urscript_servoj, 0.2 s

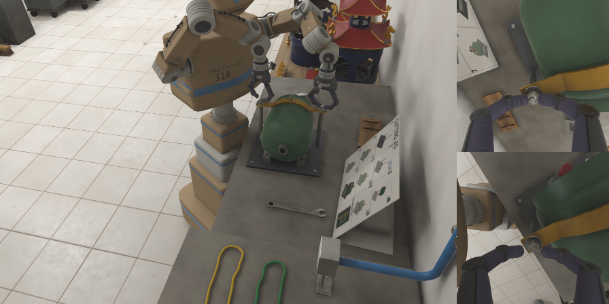R joints 149 -10 -116 106 -37 44 -151, 280 -7 219, 0 0 -100, 100 8 0, 24, tips 0 -21 130, 0 20 130. L joints 123 -4 -127 56 -76 47 161, 484 140 209, 0 1 -100, -96 -27 0, 12, tips 0 15 129, 0 -14 130. Torso joints 457. Base. Camera 1236 -892 1066, -61 45 -65, 63 78 -6
servoj([2.5946, -0.1692, -2.0236, 1.8418, -0.6493, 0.7685, -2.6396]) # right
rq_move(206) # right
set_thumb([0.000, -0.021, 0.130]) # right
set_index([0.000, 0.020, 0.130]) # right
servoj([2.1482, -0.0772, -2.2214, 0.9699, -1.3342, 0.8215, 2.8105]) # left
rq_move(230) # left
set_thumb([0.000, 0.015, 0.129]) # left
set_index([0.000, -0.014, 0.130]) # left
set_torso([0.457])
set_base([0.000, 0.000, 0.0000])

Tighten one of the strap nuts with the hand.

servoj([2.5759, -0.1756, -2.0303, 1.8543, -0.6452, 0.7369, -2.6330]) # right
set_thumb([0.000, -0.022, 0.130]) # right
set_index([0.000, 0.021, 0.130]) # right
servoj([2.1489, -0.0790, -2.2229, 0.9680, -1.3345, 0.8238, 2.8098]) # left
rq_move(255) # left
set_thumb([0.000, 0.011, 0.127]) # left
set_index([0.000, -0.007, 0.127]) # left
set_base([0.000, 0.000, -0.0001])
